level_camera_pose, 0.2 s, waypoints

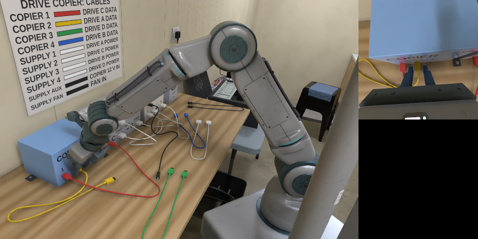R -269 506 619, -43 88 21, 44 0 90, 26. Base. Camera 548, 3 47 88, 100 -6 0
R433626405457588521544500590026 B500500500

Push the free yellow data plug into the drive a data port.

R434623404459588524550500587026
